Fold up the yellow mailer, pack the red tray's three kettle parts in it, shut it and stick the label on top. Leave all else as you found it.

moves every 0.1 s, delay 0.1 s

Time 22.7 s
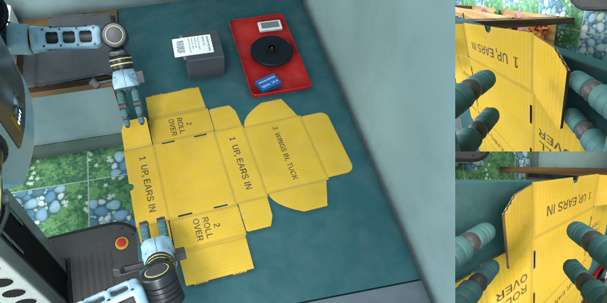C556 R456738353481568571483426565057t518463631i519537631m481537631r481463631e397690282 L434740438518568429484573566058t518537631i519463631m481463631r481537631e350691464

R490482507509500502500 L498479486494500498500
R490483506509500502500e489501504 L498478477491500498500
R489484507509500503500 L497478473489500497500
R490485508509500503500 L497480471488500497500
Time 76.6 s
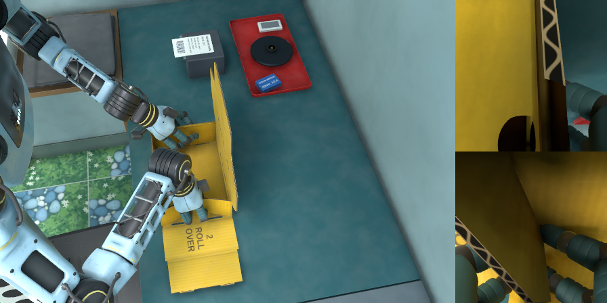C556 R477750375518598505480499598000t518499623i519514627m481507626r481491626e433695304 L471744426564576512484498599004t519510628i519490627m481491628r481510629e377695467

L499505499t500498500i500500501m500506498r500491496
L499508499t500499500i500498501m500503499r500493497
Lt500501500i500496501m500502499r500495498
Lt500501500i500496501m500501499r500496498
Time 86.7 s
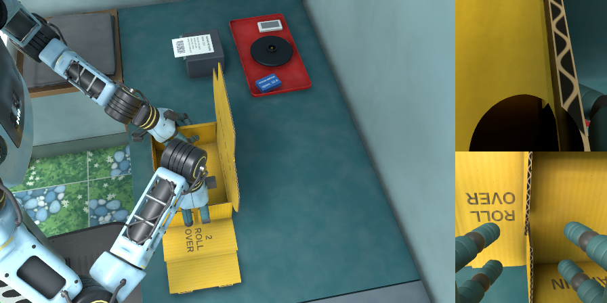C556 R478731365501599511484489598055t518465631i519536631m481534631r481465631e435691295 L471746426563577513484496599004t519510628i519491627m481491628r481511630e378696466

R509494445521500506500m500502500e468483447
R510499445523500505500r500499500e465482451
R510501445523500504500t500499500e464482459
R510504447523500503500
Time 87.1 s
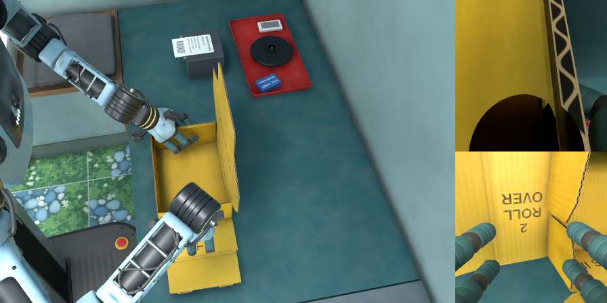C556 R480728349494594534485465593057t518464631i519537631m481536631r481463631e425686280 L471746426563577513485496599004t519510628i519491627m481491628r481511630e378696466

R510509449522500503500
R508522456522500503500
R507535464521500503500
R505542477517500502500
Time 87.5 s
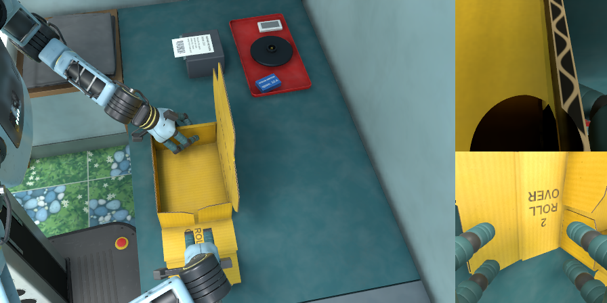C556 R483732334491582556487443581057t518463631i519537631m481537631r481463631e417683275 L471746425563577513485496599004t519510628i519491627m481491628r481511630e378696466

R503542488512501502500
R501530495
R500517499
R500507500500500500500
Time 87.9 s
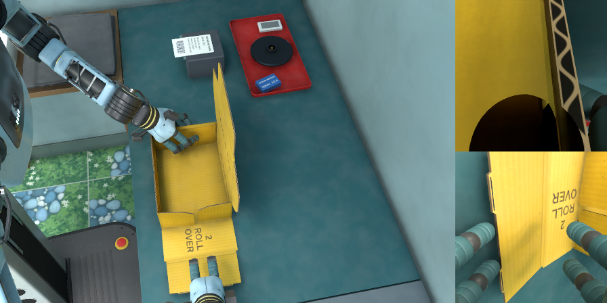C556 R484743329490573567488432572058t518463631i519537631m481537631r481463631e416686278 L471746425563577513485496599004t519510628i519491627m481491628r481511630e378696466

hold
hold
R500500501
hold
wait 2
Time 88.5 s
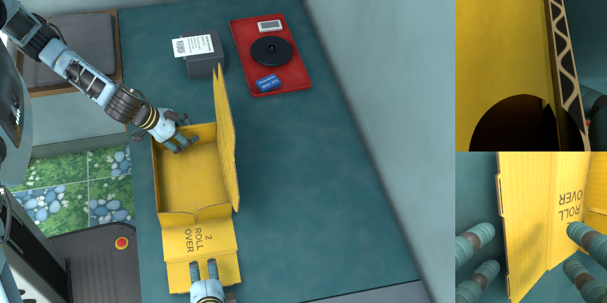C556 R483744330490573567488432572058t518463631i519537631m481537631r481463631e416686278 L471746425563577513485496599004t519510628i519491627m481491628r481511630e378696466

hold
R501500501
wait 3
R497501512502500500500
R495501522505500501500
R494494528509500502500
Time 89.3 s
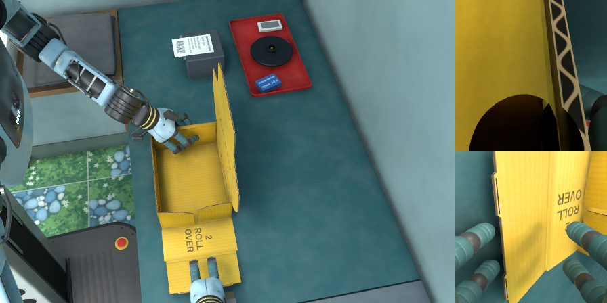C556 R483745332490572568488431571058t518463631i519537631m481537631r481463631e416687279 L471746425563577513485496599004t519510628i519491627m481491628r481511630e378696466

R495485528514500502500
R496472525518500503500
R496462522520500503500
R496455522520500504500
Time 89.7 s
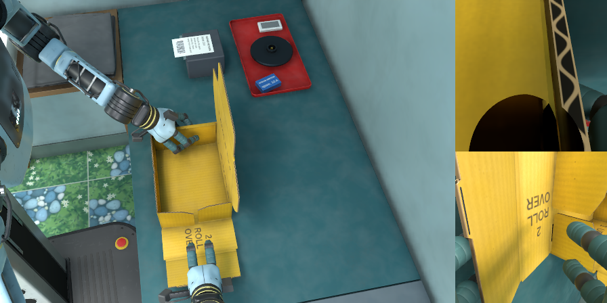C556 R481737340488560579490420559058t518463631i519537631m481537631r481463631e415689281 L471746425563577513485496599004t519510628i519491627m481491628r481511630e378696466

R496453523520500504500
R495456527520500504500
R495460531520500503500
R494468535520500503500t500501501
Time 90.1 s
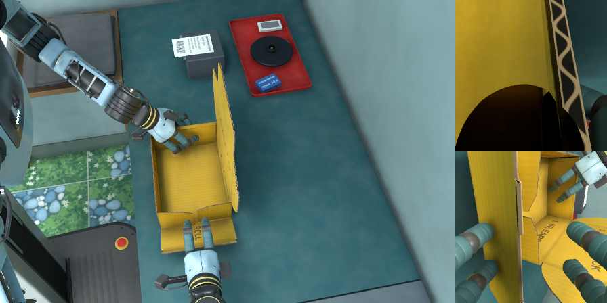C556 R480723348486541590493409541058t518462631i519537631m481537631r481462631e413691284 L471746425563577513485496599004t519510628i519491627m481491628r481511630e378696466

R494474538521500503500
R494484540522500504500r500502500
R494494538523500504500
R496511526523500504500t501501500r500501500
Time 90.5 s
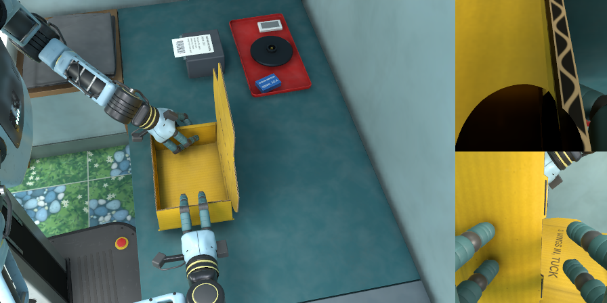C556 R478716360485519597497402519057t518464632i519537631m481537631r481463631e413696291 L471746425563577513485496599004t519510628i519491627m481491628r481511630e378696466

R499526512521500504500
R500535503511500502500r500499500
R500537502499500500500t500498500
R499528506487500498500
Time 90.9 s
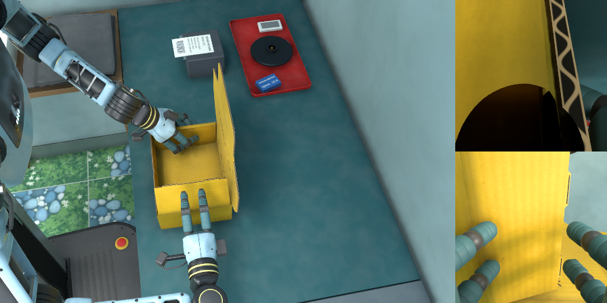C556 R478724363485503599499400503051t519469631i519537631m481537631r481463631e415698299 L471746425563577513485496599004t519510628i519491627m481491628r481511630e378696466

R498519510480500497500t500493500
R498509512476500496500t500492500
R499502512475500495500t499495500
R499499510474500495500t499498500
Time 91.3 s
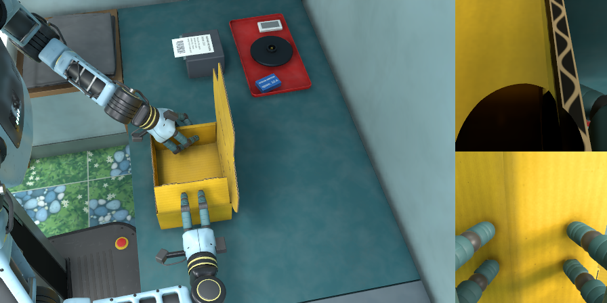C556 R477729366485526595496403526059t519462631i519537631m481537631r481463631e414697295 L471746425563577513485496599004t519510628i519491627m481491628r481511630e378696466

R499499510475500495500t500501500
R499500509475501495500t500502500
R499501509475501495500
R499502509475501496500
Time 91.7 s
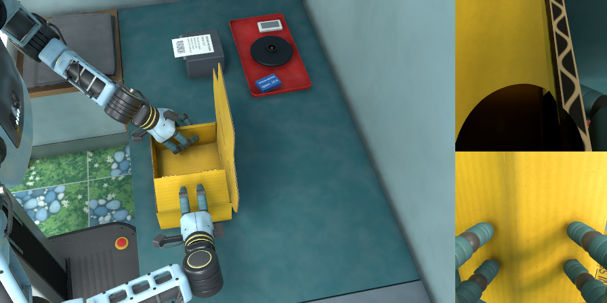C556 R477730368487552585491414551058t518462631i519537631m481537631r481463631e415695291 L471746425563577513485496599004t519510628i519491627m481491628r481511630e378696466

R499503510475500496500
R499505510475500496500m500500501
R499506510475500496500i500501501
R499508508475500495500
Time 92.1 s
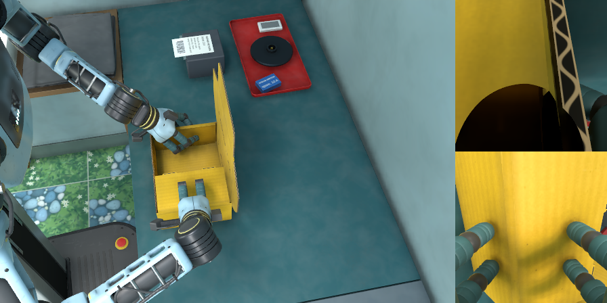C556 R476731371490573568489432572058t518463631i519537631m481536631r481463631e420694290 L471746425563577513485496599004t519510628i519491627m481491628r481511630e378696466

R500509508475500495500
R500510507476500496500m500501500
R500509507478501496500
R500507505484501497500
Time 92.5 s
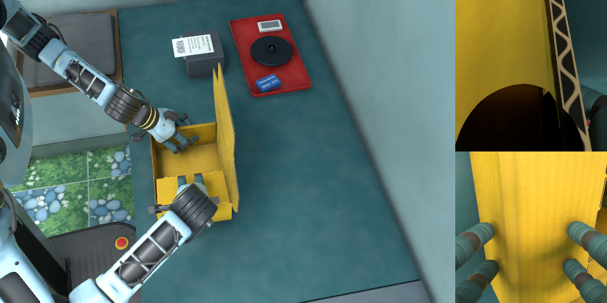C556 R476734372493588547486453587059t518463631i519537631m481537631r481463631e427693293 L471746425563577513485496599004t519510628i519491627m481491628r481511630e378696466

Rm500501500
Rm500501500
hold
hold
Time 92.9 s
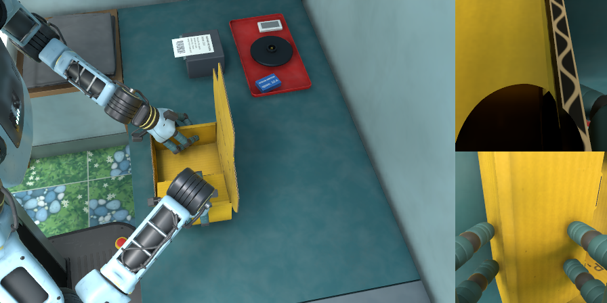C556 R476735373495592540486460591059t518463631i519537631m481537631r481463631e428694295 L471746425563577513485496599004t519510628i519491627m481491628r481511630e378696466

hold
R501507501492500499500t500505500r500505500
R501514500485500498500
R501519500479500497500t500505500r500505500
R500520501476500496500t500499500r500505500
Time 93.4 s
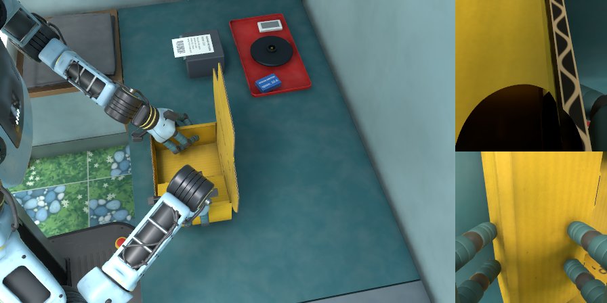C556 R476737373496595532486468594055t518467631i519537631m481537631r481466631e431694298 L471746425563577513485496599004t519510628i519491627m481491628r481511630e378696466

R500519501475500496500r500505500
R500516500476500494500r500505500
R501511498483501489500r500505500
R501507497491501482500t500506499i500492499m500492499r500507499
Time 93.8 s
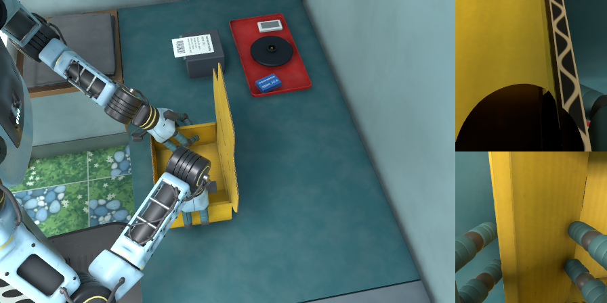C556 R476743372500600506485494599057t518465631i519538632m481538631r481471631e436694305 L471746425563577513485496599004t519510628i519491627m481491628r481511630e378696466

R501504496498500477500t500507499i500491499m500490499r500507498
R500503495502500475500t500507499i500490499m500490499r500506498
R500502495504500474500t500506500i500490499m500492499r500507499
R501501496504500474500t500505500i500490499m500494499r500506499
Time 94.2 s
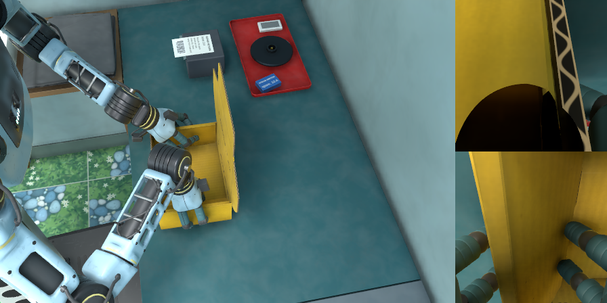C556 R477745371523597502485501599045t518472630i519533631m481529630r481478630e431694300 L471746425563577513485496599004t519510628i519491627m481491628r481511630e378696466

R501501496504499474500t500505500i500490499m500494500r500506500
R501501496504499474500t500505499i500490498m500494499r500506499
R501501496504499474500t500505499i500489498m500493499r500508499
R502501496503499475500t500506499i500488498m500492499r500509498
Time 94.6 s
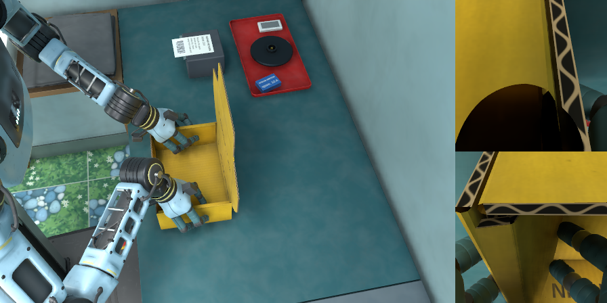C556 R478745369549587506485502599032t518479630i519527630m481522630r481483629e426694293 L471746425563577513485496599004t519510628i519491627m481491628r481511630e378696466

R502500498502499482500t500506499i500488497m500492498r500509497
R502500498501500489500t500505499i500486497m500492498r500510497
Rt500504499i500485497m500492498r500511496
R502501499500500498500t500503499i500485496m500492497r500512495
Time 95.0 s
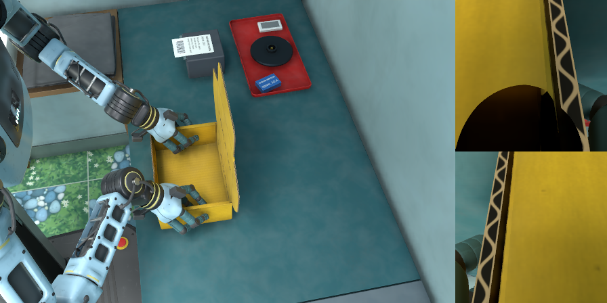C556 R478744369565576509485502599024t518485629i519525630m481517629r481485630e423694291 L471746425563577513484496599004t519510628i519490627m481491628r481511630e378696466

Rt500504499i500484496m500491497r500514494
Ri500483495m500490496r500515493
Rt500505498i500481495m500489496r500516493
Rt500506498i500480494m500488495r500517492
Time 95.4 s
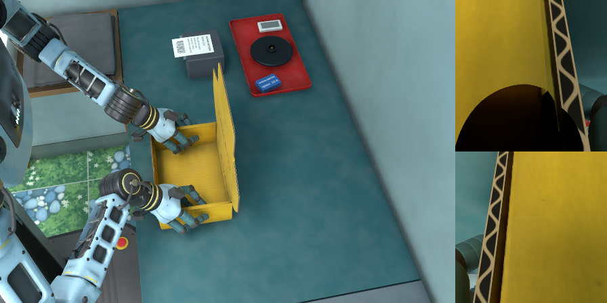C556 R478744369565575509484501599022t518486629i519524630m481517629r481485630e423694291 L471746425563577513484496599004t519510628i519491627m481491628r481511630e378696466

R503500498t500506497i500479493m500487494r500519491
R505499499t500507497i500478493m500486494r500520490
R506497499t500508497i500477492m500485494r500521490
Rt500508497i500476491m500484493r500522489
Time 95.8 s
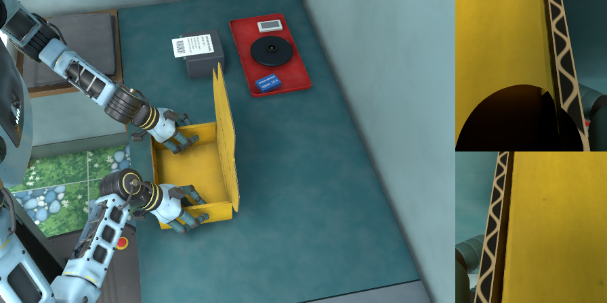C556 R478744369565575509484501599021t518486628i519523630m481516629r481486630e423694291 L471746426563577513484496599004t519510628i519490627m481491628r481511630e378696466

Rt500509496i500475491m500483492r500523488
Rt500509496i500476491m500482492
R504500499t500509496m500482492r500523487
Rt500509496m500483492r500523486
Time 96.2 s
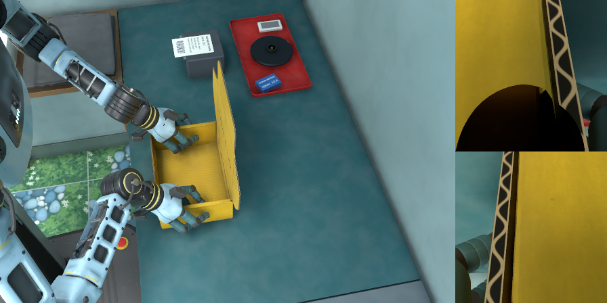C556 R479744369565575509485502599009t519489627i519514628m481512627r481489629e423694291 L471746426563577513484497599004t519510628i519490627m481491628r481511630e378696466

Rt500509496m500483492r500524486
Rt500509496i500487494m500484492r500524486
Rr500523486
R502500501t500506498i500491496m500487494r500519489 Lt500489494i500515492m500517490r500479488
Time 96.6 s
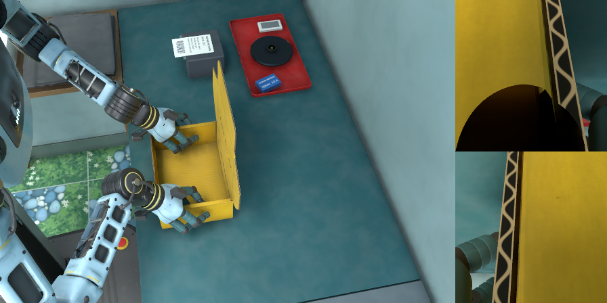C556 R479744369565576508485502599004t519490627i519511627m481511627r481491628e423694291 L471746426563577513484497599004t519510628i519490627m481491628r481511630e378696466

R501503502499500499500t500502499i500496498m500492496r500515492 L500507500t500496498i500505498m500506497r500492497
R501506502498500499500t500500501i500500499m500495498r500511494 L500505500t500501500i500499500m500499500r500501500
R501508502t500499501i500502501m500497499r500509496 L500502500t500503500i500497500m500497500r500503500
R500509502t500498501i500503502m500499500r500507497 L500496500501500496500t500504500i500495500m500495500r500504500
R500511502i500504501m500500499r500506497 L498477502499500501500t500518501i500480502m500480502r500519500
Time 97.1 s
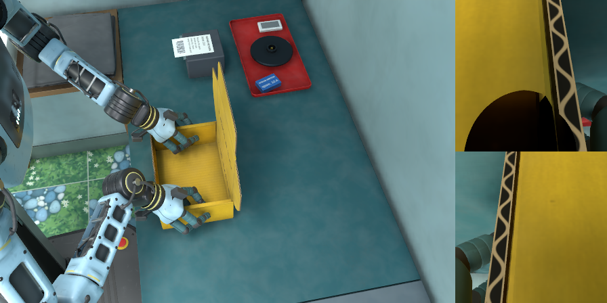C556 R479745369565575507485504599008t519489628i519513628m481512627r481490628e423694292 L471746425563576513484496599009t519514629i519488628m481489628r481515630e377696466

R500513502t500498500i500499499m500501500r500505498 L495456503497499507500t500520502i500482503m500480502r500520500
R500515501t500498500i500499499r500504498 L493440507495499514500t500514502i500485503m500484502r500514501
R500515501t500498501m500501501 L493437514493498518500
Rt500503500i500496499m500497500r500509498 L496449530493496518500
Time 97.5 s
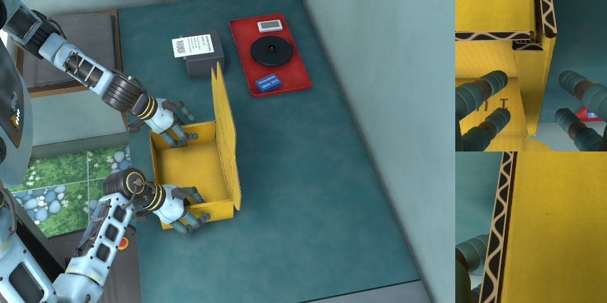C556 R479746369564577507485503599011t519487628i519514628m481513627r481489628e423694293 L469733427556582511483498599045t519532631i519471631m481471631r481532631e381694469

Ri500496500r500509498 L500465548493492517500i500498500m500498500
R502508500 L503480562494490516500
R502504500 L505488569494488515500
L505491572494487514500
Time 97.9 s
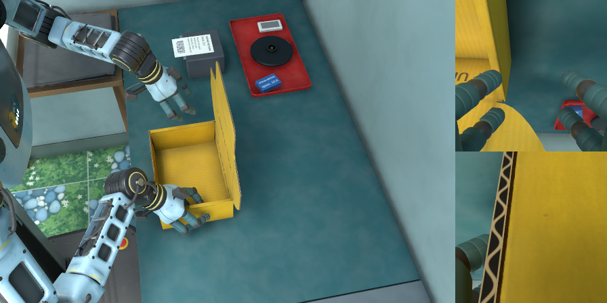C556 R479746369562578507484503599007t519488629i519511628m481512628r481489629e424694293 L469722441540591509475501597048t519532631i519468631m481468631r481533631e384690475

L505492573494487513500
L505492573494486513500
Rt500501500 L505493572494487513500e513486513
L505493572494487513500
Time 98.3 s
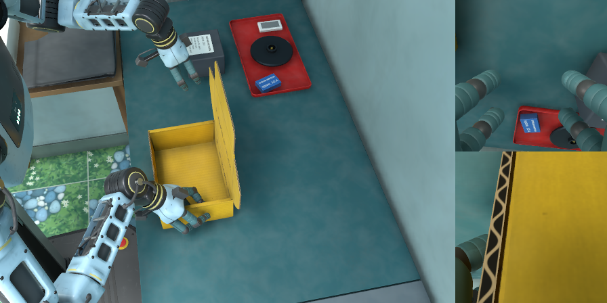C556 R479746369563577507484503599007t519489628i519512628m481512628r481490629e423694293 L470720464525597507461503592049t519532631i519468631m481468631r481533631e387685481

L505493572494487513500
Rr500507497 L505493572495487513500
L504493568495487513500
L502495550
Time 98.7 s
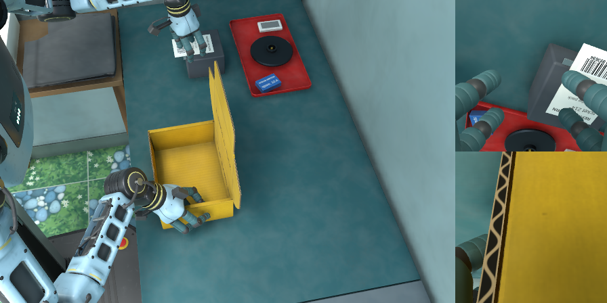C556 R479746369563577507484503599007t519489629i519512628m481512628r481490629e423694293 L472718486509600503449503586049t519532631i519468631m481468631r481533631e394679485

L501497529499494505500
hold
L500499503501499501500
hold
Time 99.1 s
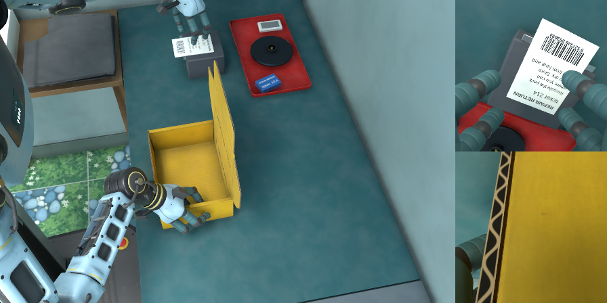C556 R479746369563577508484503599007t519489629i519512628m481512628r481490629e423694292 L473717496503600501443501582049t519532631i519468631m481468631r481533631e397677486

hold
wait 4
L499499499
hold
hold
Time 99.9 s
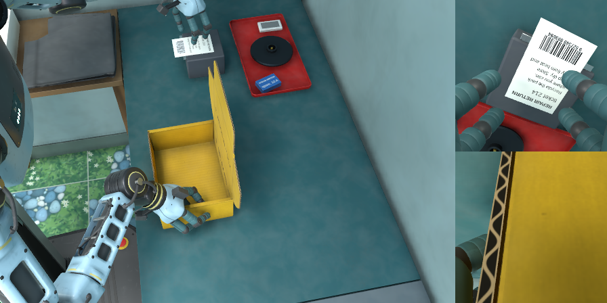C556 R479746369563577507484503599007t519489629i519512628m481512628r481490629e423694293 L473717496503600501443501582049t519532631i519468631m481468631r481533631e397677486

hold
hold
B506502499
B516505496
B529509492
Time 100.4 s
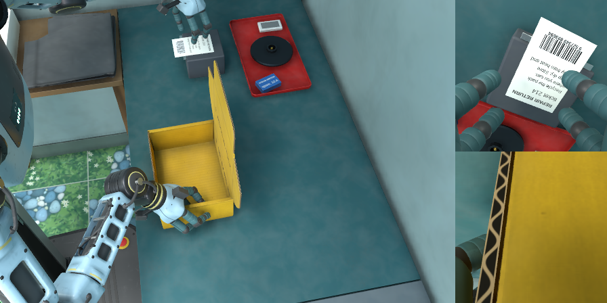C556 R480746370563577508484503599007t519489629i519512629m481513629r481491629e425694294 L474716497503600501443501582049t519532631i519468631m481468631r481533631e400677487

B539512489
L505504502 B547515487
R506505500 B553516486
B556517485
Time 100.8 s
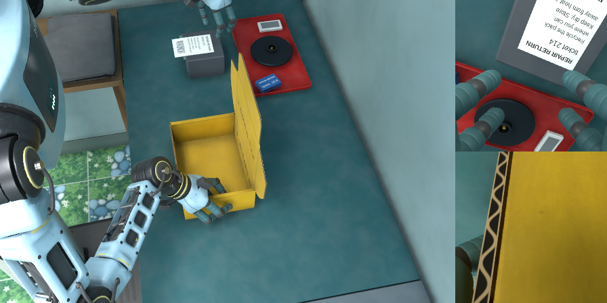C556 R497746377564577505488503599007t519489629i519512629m481513629r481491629e439694302 L496717504503600501446501584049t519532631i519468631m481468631r481533631e421677496

B556517485
B554517486
B549515487
B541513489
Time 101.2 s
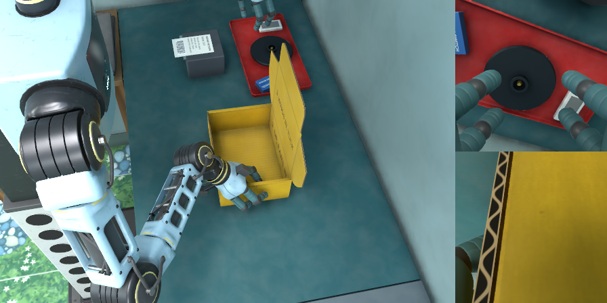C556 R518746385564577503492503600007t519489629i519512629m481513629r481491629e456694312 L523717511503600501450501587049t519532631i519468631m481468631r481533631e446677507

B532510491
B521507494
B509503497
hold
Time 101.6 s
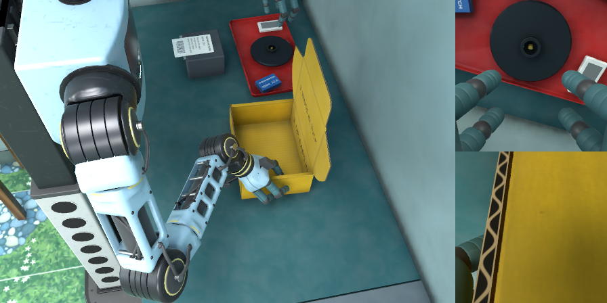C556 R527746387564577501494503600007t519489629i519512629m481513629r481491629e464694316 L534717514503600501452501587049t519532631i519468631m481468631r481533631e457677511

hold
R499499499500500500500t500499500i500499499m500497499r500505498 L497505478 B500500500
Rt500494502i500504501m500503501r500497501 L496511458500499501500
R499498499t500487502i500511502m500510502r500487502 L494515440
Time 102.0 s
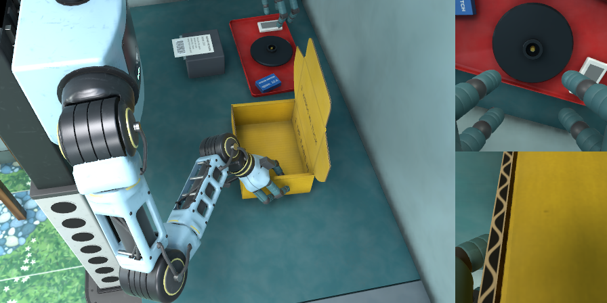C556 R527746387563578501494503600010t519487629i519514629m481514629r481490629e464694316 L533719509502600501451500587049t519532631i519468631m481468631r481533631e457679510

R499497499t500486502i500513502m500513502r500483502 L491516434500499502500
L490519433499499502500
R498494499500500500500 L491524437
R497475500501498503500 L493534450
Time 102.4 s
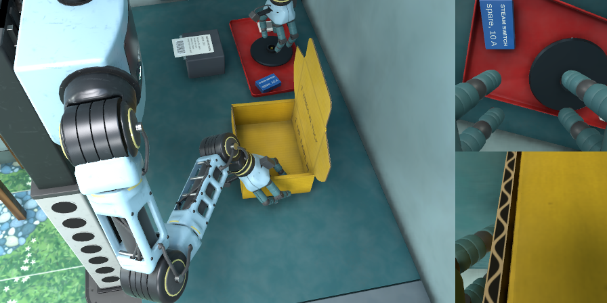C556 R527745387563577501494503600035t519474631i519526631m481526631r481475631e464694316 L530724489501600501450499587049t519532631i519468631m481468631r481533631e456684503

R496453499502496508500 L495541465
R495438497505495512500 L496534480
R495435493508495514500 L497521490
R497445486512496515500
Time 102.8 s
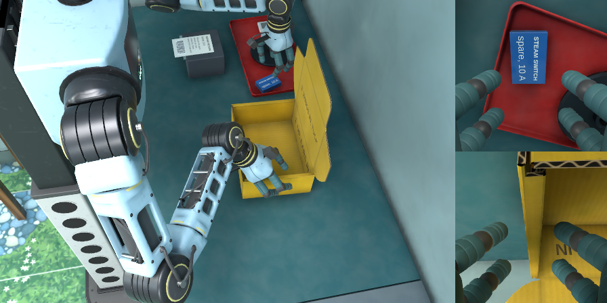C556 R526729386555583507490498599037t519474631i519526631m481526631r481474631e467691312 L529735480500600500450500587049t519532631i519468631m481468631r481533631e455688499

R498458481515497515500
R499474484512498512500
R499485490508499507500
hold
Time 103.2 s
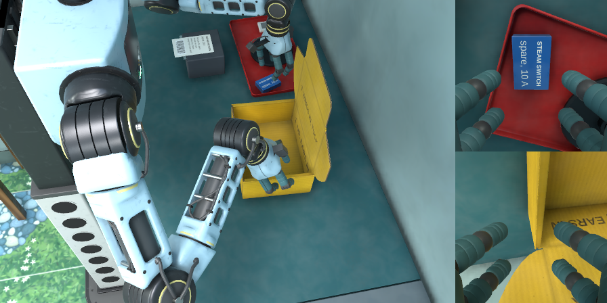C556 R525719382543588520489483598037t519474631i519526631m481526631r481474631e468685304 L529736479500600500450500587049t519532631i519468631m481468631r481533631e455688499

hold
hold
R499500500
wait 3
R498500499
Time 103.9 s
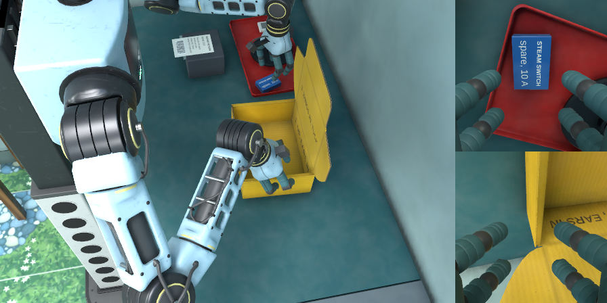C556 R525718382543588521489482598037t519474631i519526631m481526631r481474631e468685303 L529736480500600500450500587049t519532631i519468631m481468631r481533631e455688499

hold
hold
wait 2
L506513505
L512525510500499500500
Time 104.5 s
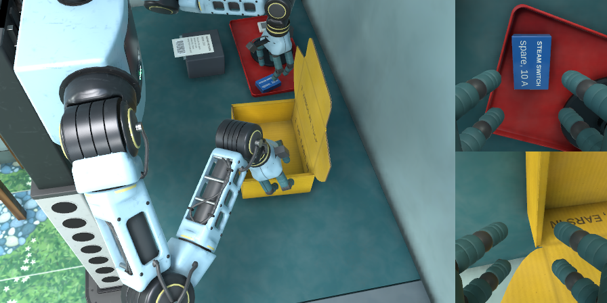C556 R525718381543588521489482598037t519474631i519526631m481526631r481474631e467684303 L529737480500600500450500587049t519532631i519468631m481468631r481533631e455688499

L512531510
L507529506
L502524502500500500500
L500518501
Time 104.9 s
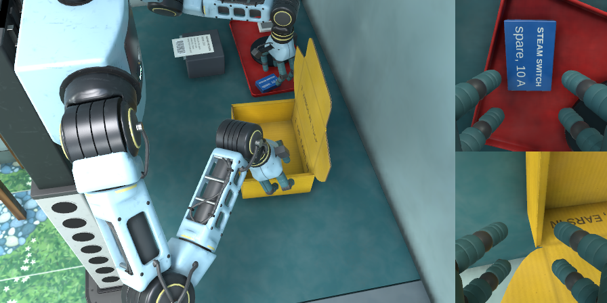C556 R525718381543588521489482598037t519474631i519526631m481526631r481474631e467684303 L533746482499600500450500586049t519532631i519468631m481468631r481533631e457689497

L499511500
hold
L499502500
hold
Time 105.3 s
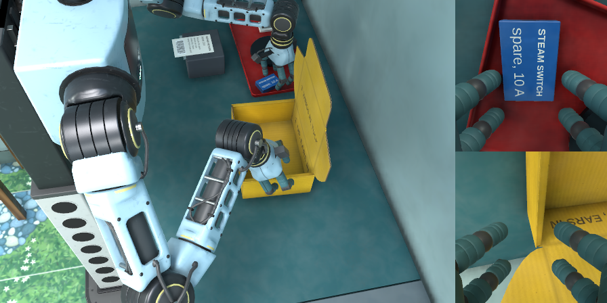C556 R525718381543588521489482598037t519474631i519526631m481526631r481474631e467684303 L533749482500600500450500586049t519532631i519468631m481468631r481533631e458689496

hold
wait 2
Lt500495500i500505500m500505500r500495500
hold
Lt500495500i500505500r500495500
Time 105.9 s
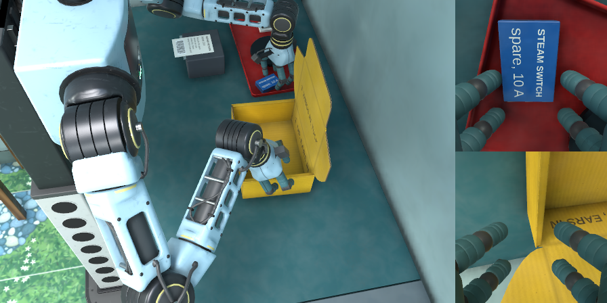C556 R525718381543588521489482598037t519474631i519526631m481526631r481474631e467684303 L533749482500600500450500586042t519529631i519471631m481471631r481530631e457689496

Lt500495500i500505500m500505500r500494500
Lt500499500i500501500m500505500r500494500
Lr500494500
Lm500504501r500494500
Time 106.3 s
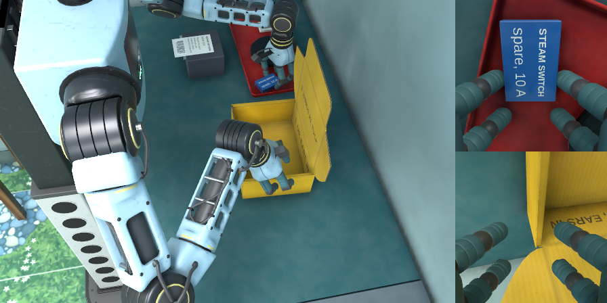C556 R525718381543588521489482598037t519474631i519526631m481526631r481474631e467684303 L532749482500600500450500586040t519528631i519471631m481476631r481524631e457689496

Lm500504501r500494500
Lm500505500r500494500
Lm500506500r500494500
Lm500506500r500494500
